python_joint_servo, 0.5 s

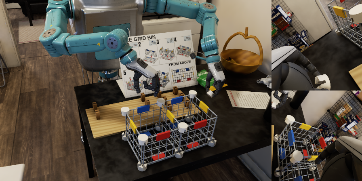R joints 88 15 -68 70 69 -63 4, 640 -4 198, 3 3 -100, 67 74 4, 33, tips 15 13 124, 15 80 125, 6 43 74. L joints 82 63 -87 97 54 -47 56, 588 343 86, 1 -12 -99, -99 -11 0, 16, tips 15 -24 125, 15 -65 125, 7 -44 63. Torso joints 236. Camera 1319 -299 681, -79 29 -54, 34 94 0
right.servo_j([1.536, 0.260, -1.193, 1.229, 1.201, -1.104, 0.068])
right.gripper.move(0.033)
right.move_thumb(0.015, 0.013, 0.124)
right.move_index(0.015, 0.080, 0.125)
right.move_middle(0.006, 0.043, 0.074)
left.servo_j([1.432, 1.108, -1.515, 1.689, 0.944, -0.823, 0.970])
left.gripper.move(0.016)
left.move_thumb(0.015, -0.024, 0.125)
left.move_index(0.015, -0.065, 0.125)
left.move_middle(0.007, -0.044, 0.063)
torso.move(0.236)

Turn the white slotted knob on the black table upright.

right.move_thumb(0.016, 0.013, 0.124)
right.move_middle(0.006, 0.044, 0.074)
left.servo_j([1.307, 1.215, -1.472, 1.599, 1.426, -0.455, 0.695])
left.gripper.move(0.001)
left.move_thumb(0.016, -0.041, 0.121)
left.move_index(0.017, -0.050, 0.121)
